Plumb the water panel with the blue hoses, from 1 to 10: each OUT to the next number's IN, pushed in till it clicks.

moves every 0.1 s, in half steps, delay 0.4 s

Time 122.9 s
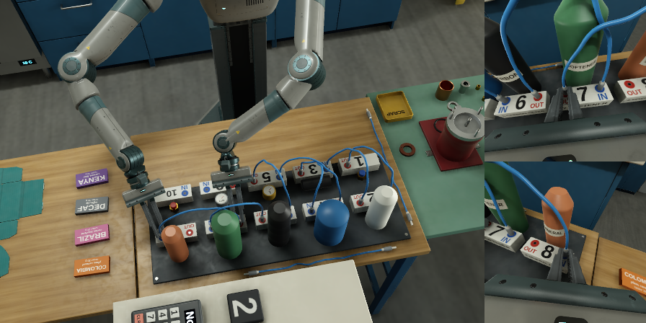C557 R413864414532565431409500458012e349786527 L476864425514565425402501482012e533783516

R498498507 L500494513
R495488516 L497478530
R488472533 L492454555
R482458548501498502500e464470524 L486434582e532458490
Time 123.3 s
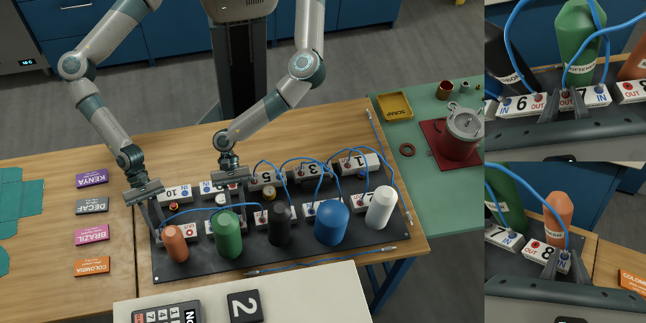C557 R414862414532564430409499458028e349786527 L476862425514564425402500482028e533782516

R479450559502496506500e457456529 L484424602499508496500e538446488
R477446566506492511500 L484422614501520491500e546436487
R477450566509490514500 L491434614503530484500e549440490
R479452566510486518500 L496446606504538480500e550438492
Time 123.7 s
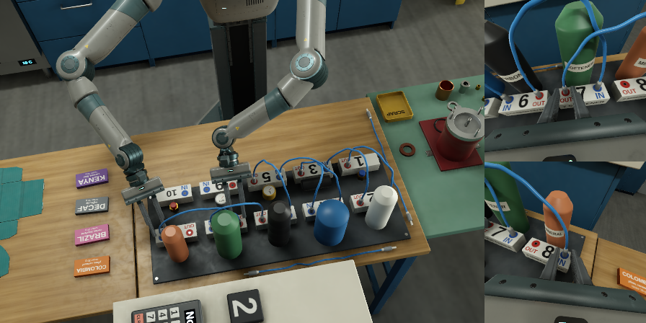C557 R413861416532564430409500458028e347785529 L476860428514564425402500483028e535780515

R486462553509488516500 L502462584503536482500e536450495
R493476536506490513500 L503478554502524487500e522466497
Le510484499
hold
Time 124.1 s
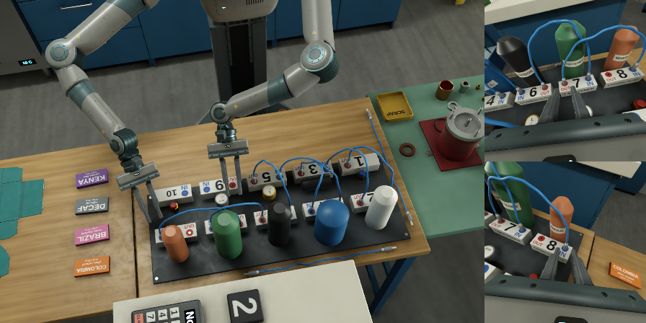C557 R409853425531567433411496455028e340777534 L473848445509564424400504491028e543771513

hold
hold
hold
hold
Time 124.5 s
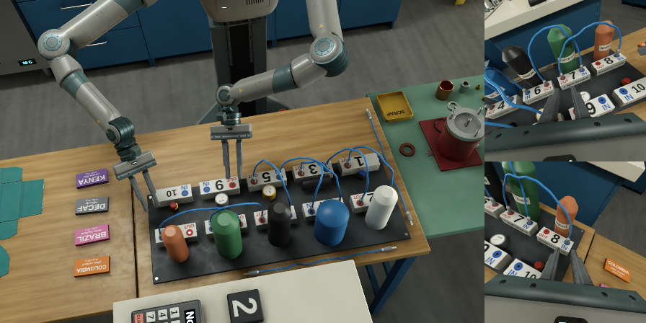C557 R407849432529572437414492450028e336771537 L473844455503564423401512506028e548764513

R495486523504496505500 L507490527502514493500
R490476541506492513500 L511482553502530487500
R486466555508488518500 L518476574502542480500e547448502
R489462562511484522500 L525476584503546478500
R487462563512484524500 L531482584505546477500
